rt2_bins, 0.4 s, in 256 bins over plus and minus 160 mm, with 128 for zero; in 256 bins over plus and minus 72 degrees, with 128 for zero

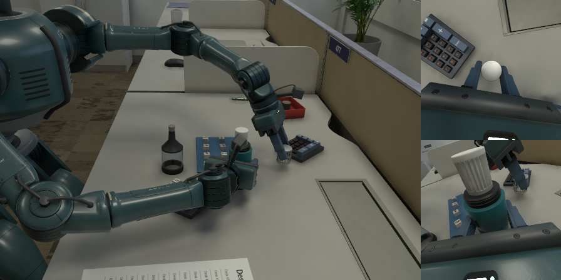R 571 66 55, 9 97 -22, 100 -10 0, 53. L 666 156 51, 45 -5 -89, -11 -99 0, 37. Base. Camera 694 -758 528, -21 87 -45, 97 25 2

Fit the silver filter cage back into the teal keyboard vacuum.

0 128 128 128 128 128 128 154 111 114 200 128 128 125 255 128 128 128
